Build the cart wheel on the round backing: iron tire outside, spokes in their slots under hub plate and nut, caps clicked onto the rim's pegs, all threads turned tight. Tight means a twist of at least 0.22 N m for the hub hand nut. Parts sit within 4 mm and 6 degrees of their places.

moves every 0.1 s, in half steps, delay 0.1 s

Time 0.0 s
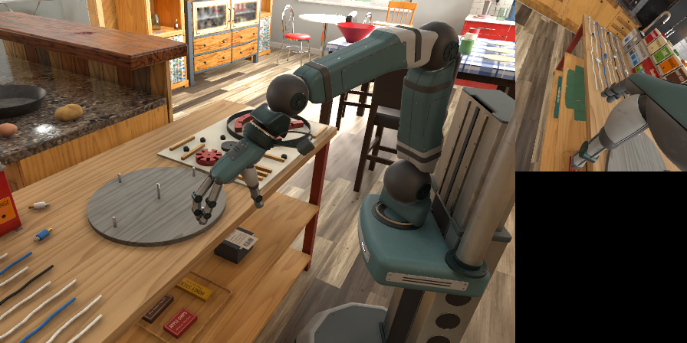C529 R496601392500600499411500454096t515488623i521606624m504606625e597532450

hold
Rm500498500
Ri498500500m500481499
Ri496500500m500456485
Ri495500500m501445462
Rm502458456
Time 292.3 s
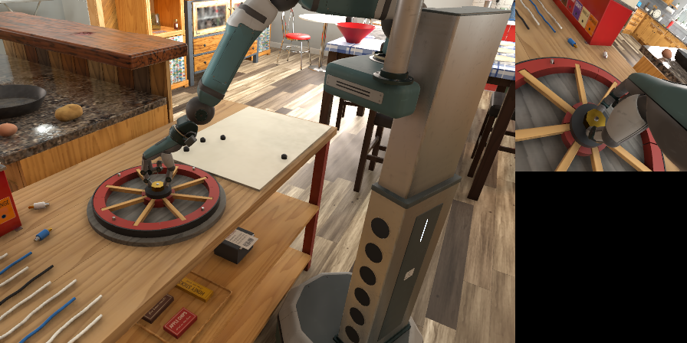C529 R441635469499598481400499503016t514526624i516569625m507545562e518511491

R501498507491514500500
R501498507493512501500
R501500507496506500500
R500500504497504501500
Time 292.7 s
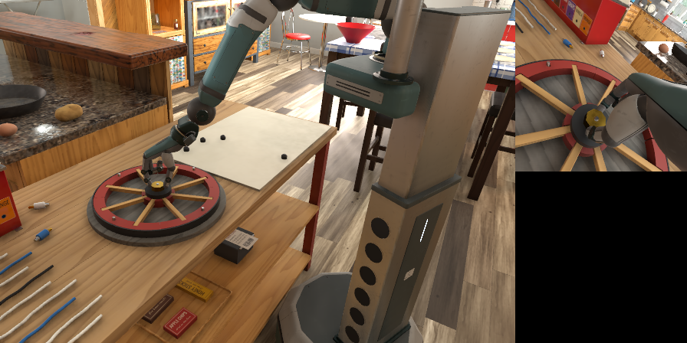C529 R441635469498597477400500509016t514526624i515569626m507545562e518511491

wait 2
Rt510517496i502484496
Rt503506499i500494499
Rt500499500i500501500
Rt500497500i500503500
Rt501495500i500505500
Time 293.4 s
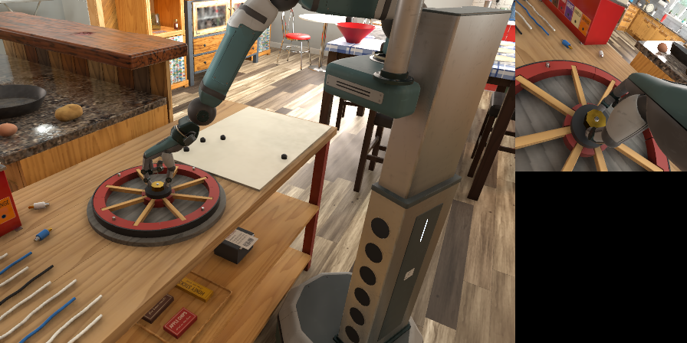C529 R441635469497597476400499510019t513524624i515571626m507545562e518511491

Rt501491500i500508500m500499505
Rt501493500i500506499m500499506
R501498503t501496500i500503499m500500506
Rm500500506
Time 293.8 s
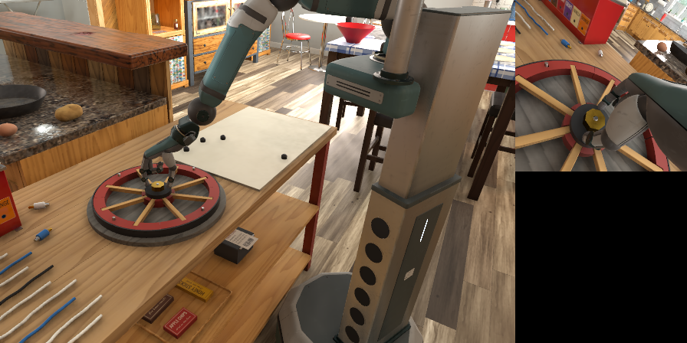C529 R441635469497597476401499510029t514516624i515578625m507544567e518511492

Ri500499500m500500506
R500498500
R500482500
R502466505500502500500t500505500i499496500
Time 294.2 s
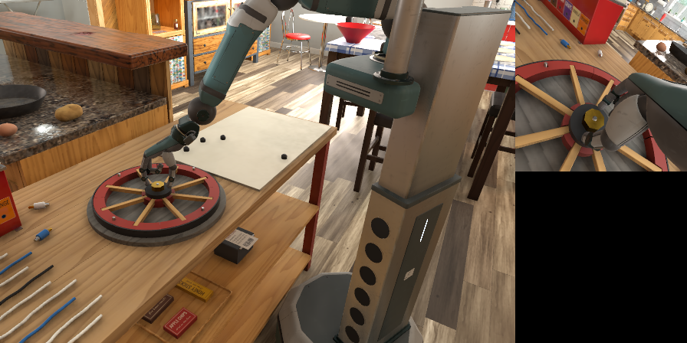C529 R441635469497597476401500510030t515516624i515577625m507544574e518511492

R511462531497508501500
R522472560495516502500i500496500
R533484591492524502500t500504500i500496500
R539494612492530502500t500504500i501495500
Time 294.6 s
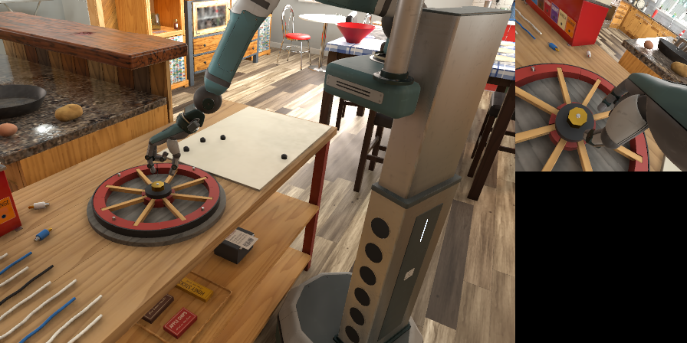C529 R443628478494596474402499518023t515520624i515573625m507544574e519503495

R542500620491532504500t500502500i500498500
R541502622491534504500t501506499i501494499
R541502622491534504500t500501500i499500500
R543500623491534504500t500499500i500501500
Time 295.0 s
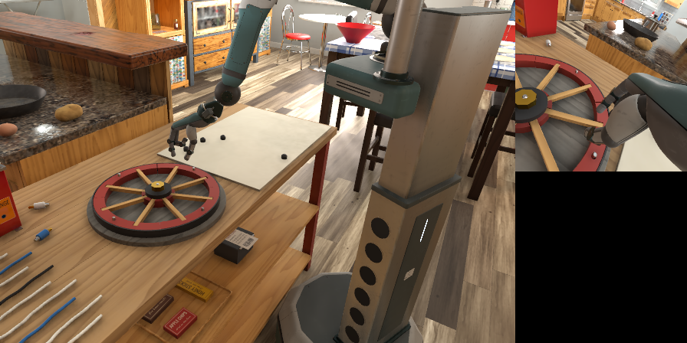C529 R453627505483594469410498544015t516526624i516568625m507544574e520498511

R544502624492536507500
R544502621492536507500
R544502621492536507500
R543500623492536507500
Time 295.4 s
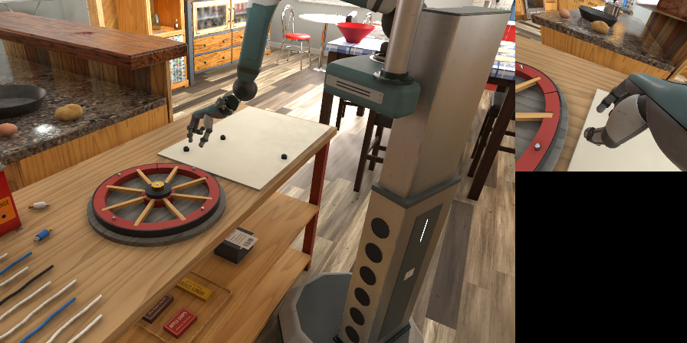C529 R460627527472591469423498563019t515523624i515570625m507544574e521497522

R543502623492536507500
R544502624492536507500
R545502622493536508500
R546502620493536510500
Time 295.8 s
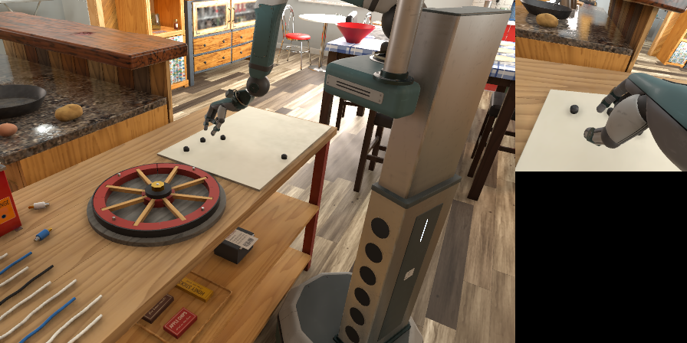C529 R468628552459587472442499582019t515523624i515570625m507544574e525497537

R543506619494536511500
R539512610495532509500
R528532574497520505500
R516550538499510502500
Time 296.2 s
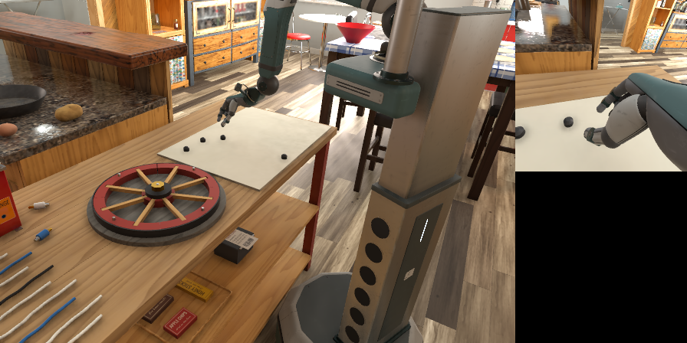C529 R476629575448583480463500593019t515523624i515570625m507544574e531501550

R506550515
R503538506
R504520502
hold
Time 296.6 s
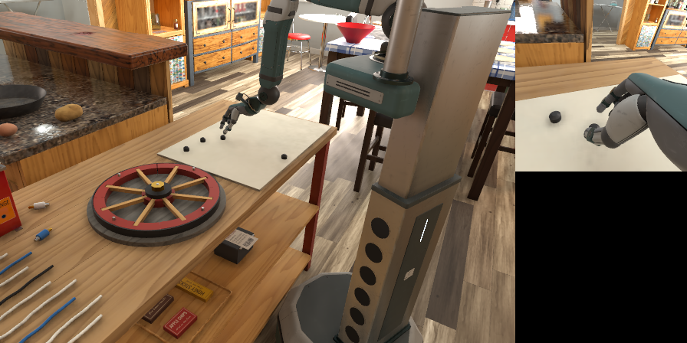C529 R477639578447583481465500594019t515523624i515570625m507544574e530510554

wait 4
R501500498
hold
hold
hold
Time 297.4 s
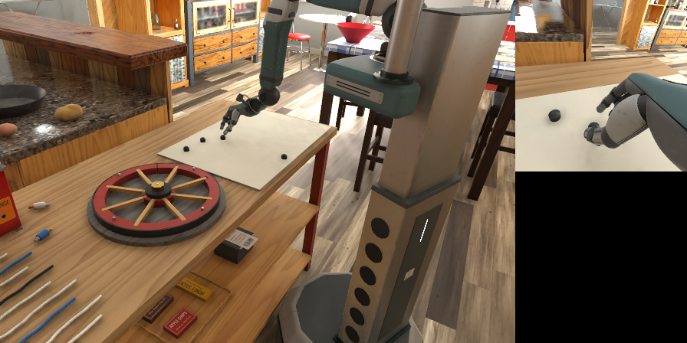C529 R477639578447583481465500594019t515523624i515570625m507544574e530511554

R498512499
R498522499
R498526499
R500522500
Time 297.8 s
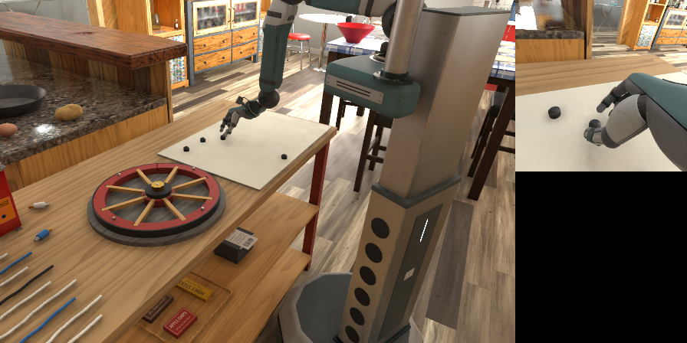C529 R477642578447583481465500594019t515523624i515570625m507544574e530513554

R500518500
R500514500
R500508500
hold
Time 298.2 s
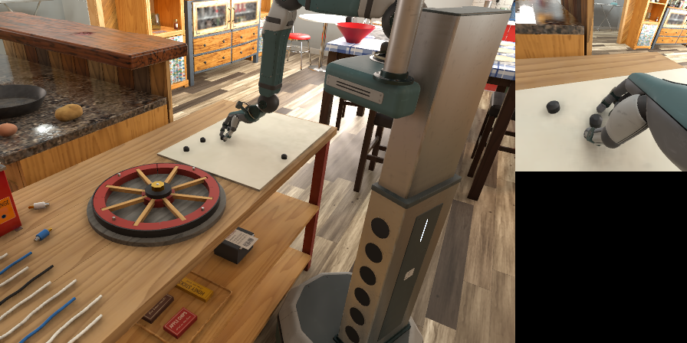C529 R477646578447583481465500594019t516523624i515570625m507544574e529517555

Rt500504500i500497500
hold
Rt499504500
Rt499504500i499497500
hold
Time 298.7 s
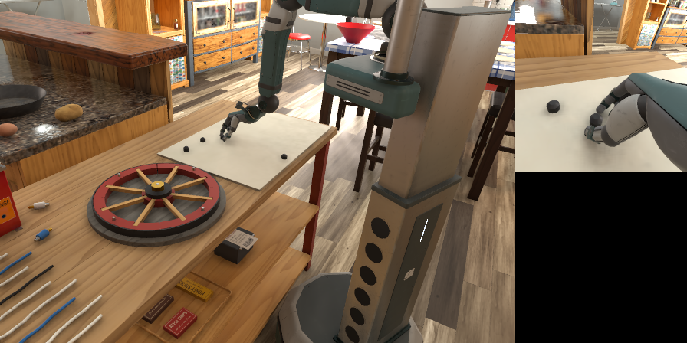C529 R477646577447583480465500594014t516527624i515567625m507544574e529517555

Rt499504500i500497500
Rt499504500i500496500
Rt499504500
Rt499504500i500496500
Rt499502499i500498499
Rt500508498i501493498m500500498
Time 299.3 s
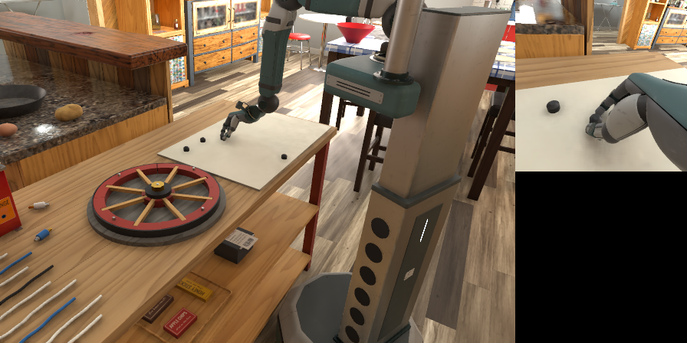C529 R477645577447583480465500594008t516530625i515564625m507544574e529517555

Rt500514496i502487496m500500497
Rt500510497i501491498m500500497
Rt500506498i501496499m500500497
Rm500500497
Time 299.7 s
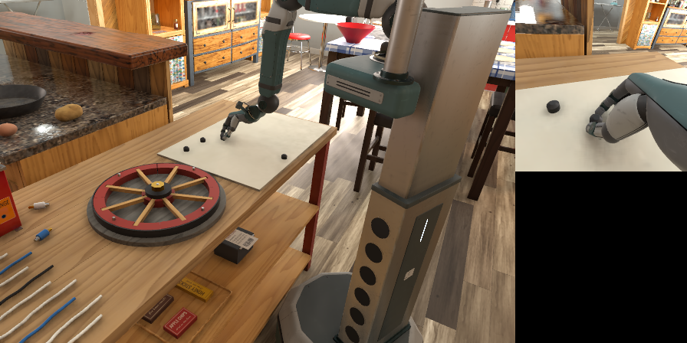C529 R477646577447583480465500594007t516531624i515562625m507544571e529517555

Ri501495499m500500497
Rt500505499m500500497
R500498500
R500482500m500500497
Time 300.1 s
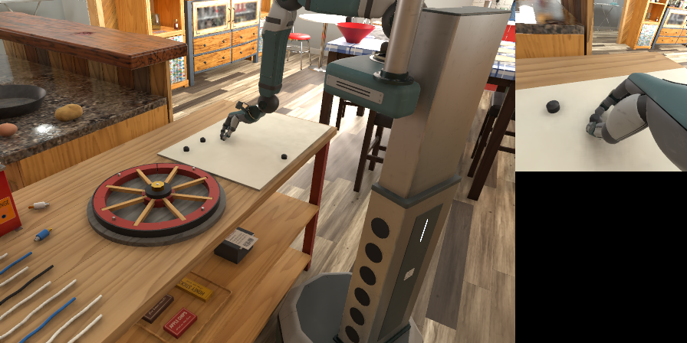C529 R477646578447583481465500594007t516531624i516563625m507544568e529517555

R500460500t500507498i501493498m500500497
R498434499
R497420489500498500500
R482432454500490500500
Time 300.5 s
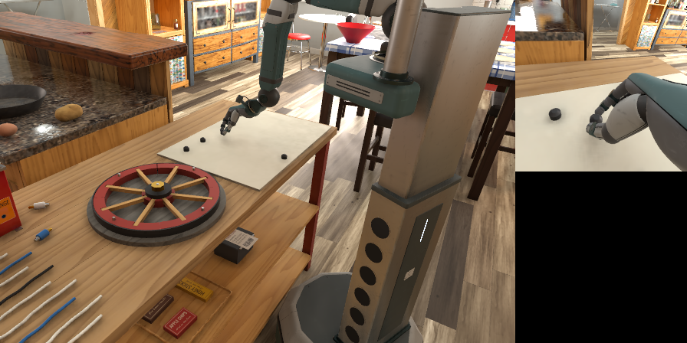C529 R477638578447583481465500594007t516531624i516563625m507544564e530510554

R464454415500482500500
R453476390500476500500m500501499
R450492382500474500500t501508498i501492498
R451500380498474499500t501510497i501490497
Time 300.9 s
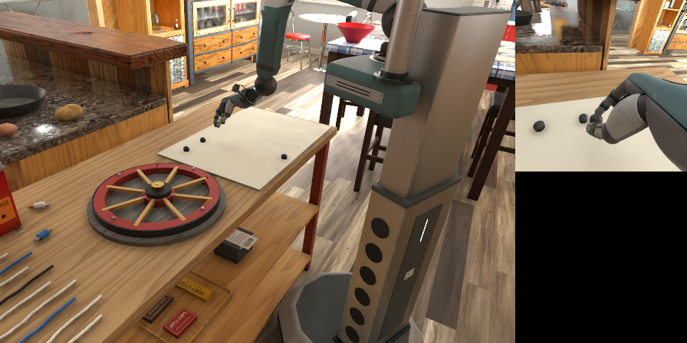C529 R471627563449583475455500589007t516531624i516563625m507544564e528499545

R452500379498474499500t501511497i501489497
R450500378500474500500t502513496i502488496
R450500378499474502500t501514496i502486495
R450500378499474502500t502515496
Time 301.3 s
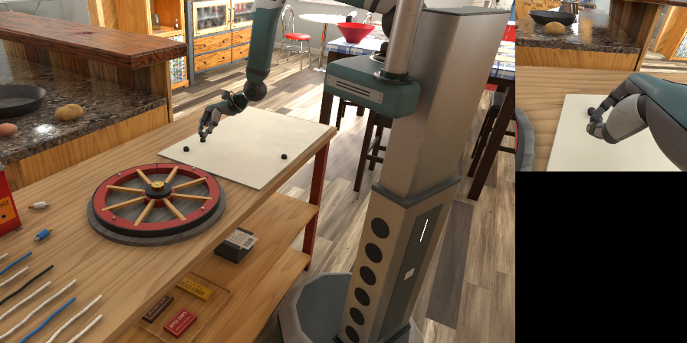C529 R461627538456583466439500579007t516532624i515562625m507545563e522499530

R452500379500474500500
R452498379500476500500
R452498379500476500500
R452498379500478500500
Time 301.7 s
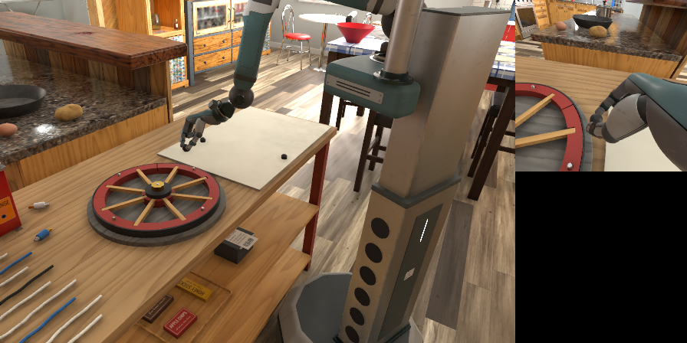C529 R451627512463583458425500566007t516532624i515562625m507545563e519501516

R452500379499478502500
R454500380499478502500
R454498380500480500500
R454498380500480500500
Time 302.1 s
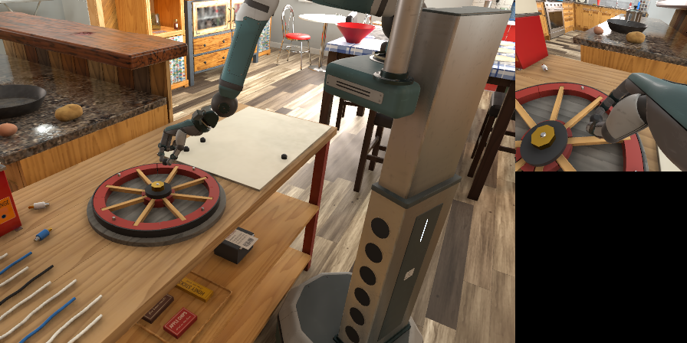C529 R441627487470583453415500553007t516532624i515562625m507545563e518505502

R452498379500482500500
R454500380500482500500
R453498381499484502500
R454498384499484502500
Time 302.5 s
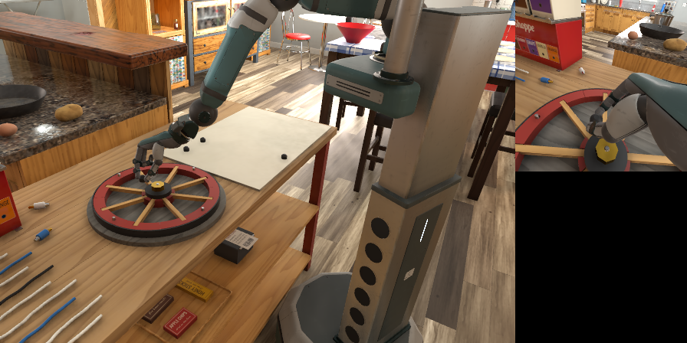C529 R431627461477583449409500541007t516532624i515562625m507545563e518512490

R455502389500486500500
R465516413500488500500
R479530443
R489536474499498502500
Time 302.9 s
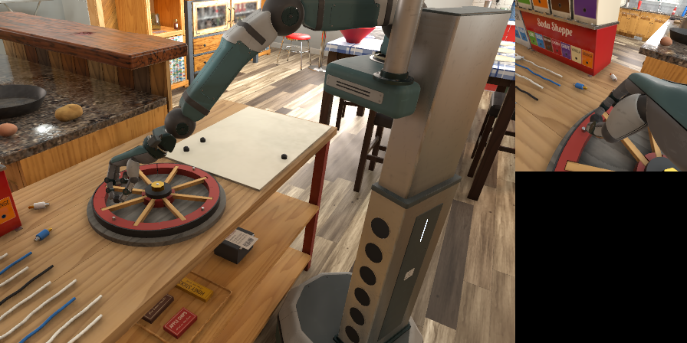C529 R422629439483583447405500531007t516532624i515562625m507545563e520525481

R497532494
R500520500499500502500t501510497i502490497m500500499
R500510500t500506499i501494499
hold
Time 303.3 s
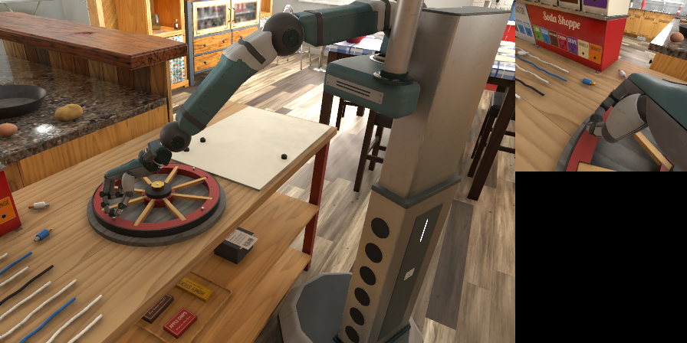C529 R421635435483583446404500529007t516532624i515562625m507545563e520535480

R501500503m500500501
Ri501493498
hold
hold
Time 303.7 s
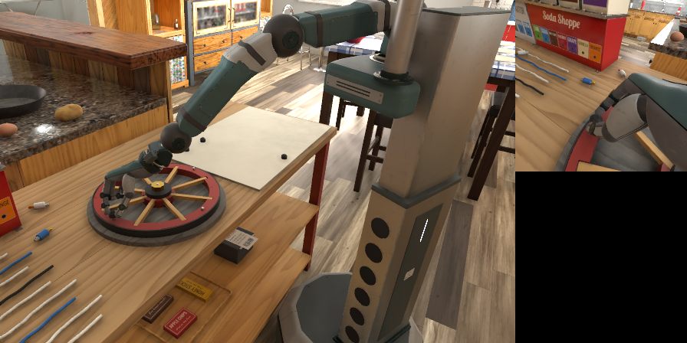C529 R421636435483583446404500530007t516532625i515563626m507545563e520536480

R502502501501498503500
R502504501502498505500
R502508501
R502510501
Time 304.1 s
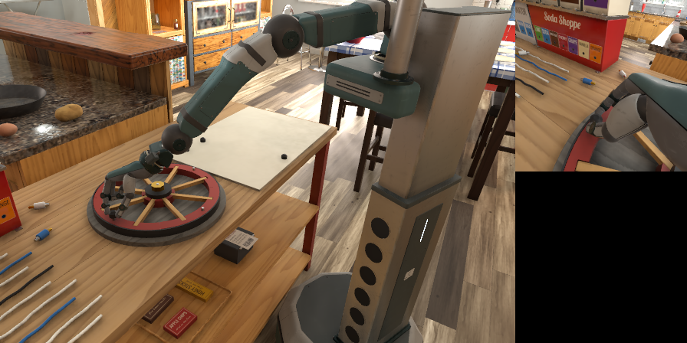C529 R421636435482583446404498529008t516531625i516563625m507545563e521536480

R502510501
R502508501
R500506500
hold
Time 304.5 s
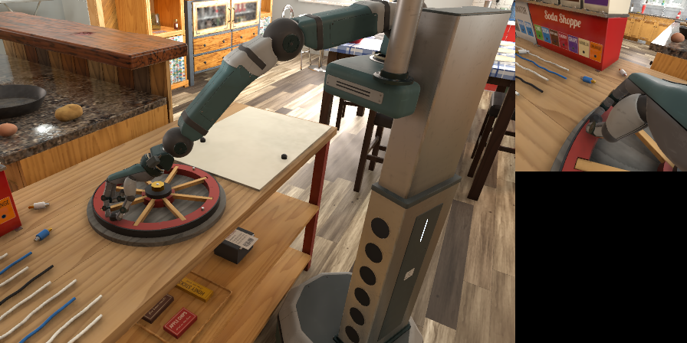C529 R421638435482582446404497528008t516531625i516563625m507545563e521538480

hold
hold
Rt501505499i501495499
Rt500502500i500498500
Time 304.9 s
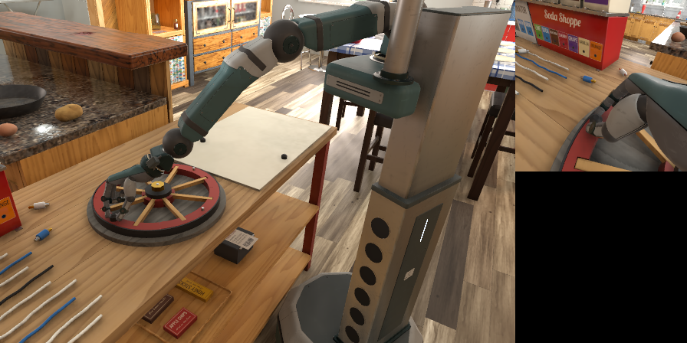C529 R421638435482582446404497528008t516531625i516563625m507545563e521539480

Rt500499500i500501500
Rt500497500i500503500
Rt500495500i500505500
Ri500504500
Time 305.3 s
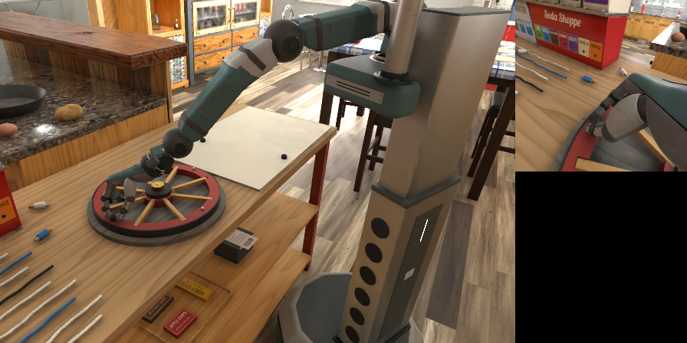C529 R421638435482582446404497529010t516530625i516565626m507545563e521539480

Ri500501500m500499503
Rt499499500m500500506
Rm499500506
Rm499500506
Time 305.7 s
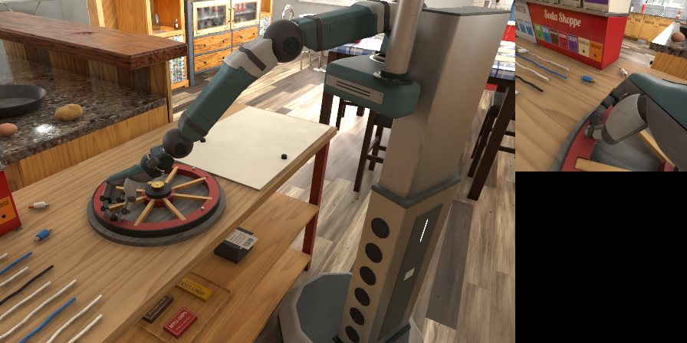C529 R421638435482582446404497528015t516526625i516568626m507544566e521539480

Rm500500502
Rm500500502
Rm500500502
R502496501
R502486501m500500502
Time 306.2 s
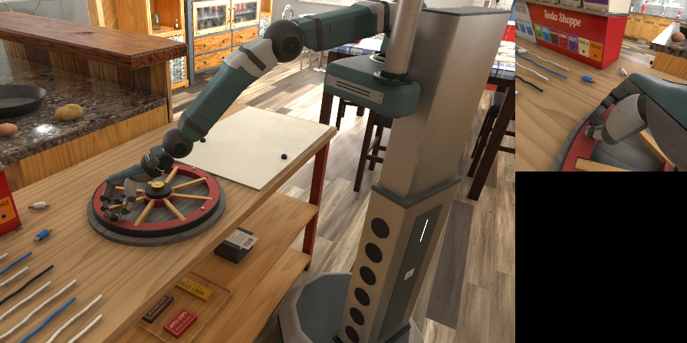C529 R421638435482582446404497528015t515526625i516567626m506544572e521539480

R500476500
R500482500
hold
hold
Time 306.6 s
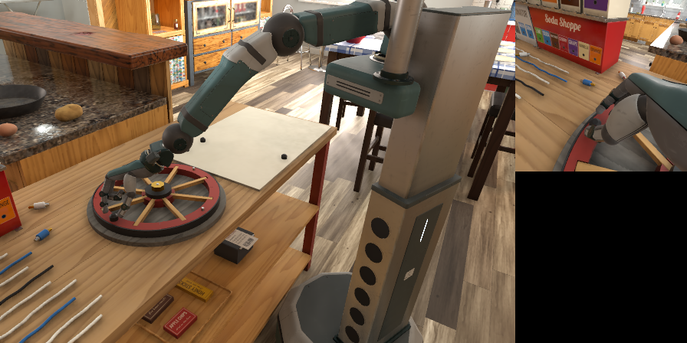C529 R421635436482582446404497529015t515526625i516567626m506544574e520535480

hold
R500498500
hold
hold
hold
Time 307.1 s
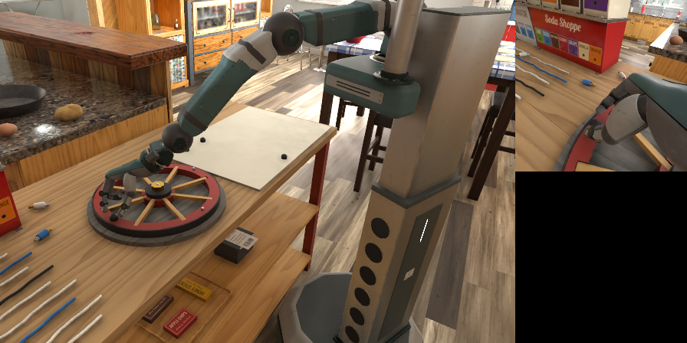C529 R421635436482582446404497529015t515526625i516567626m506544574e520534480

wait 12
R502498501e497494501
Re496494498
hold
hold
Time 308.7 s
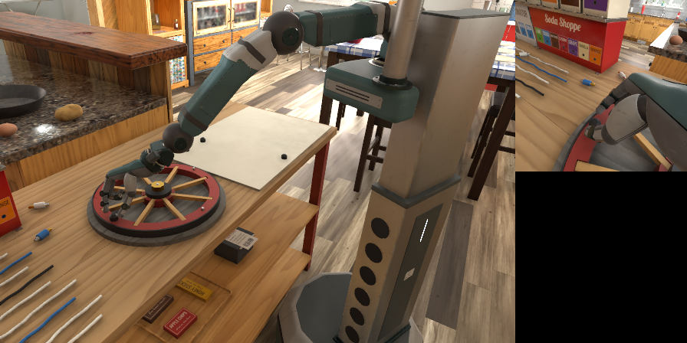C529 R421635436482582446404497529015t515526625i516567626m506544574e520534480

hold
R500480500
R500458500504498500500t500507500i500494500
R499438497518486501500
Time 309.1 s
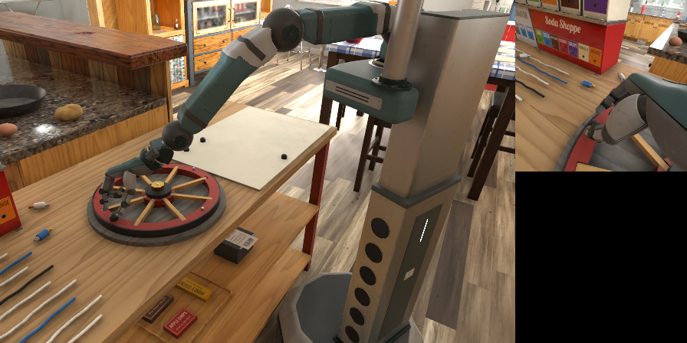C529 R421632436482582446404497528015t515526625i516567626m506544574e520532480

R498430495532472499500t500507500i500494500
R498430492541462500500t499507499i500494499
R498434492546456500500t499506500i500494500m500499501
R498438492547452498500t500506500i501495500
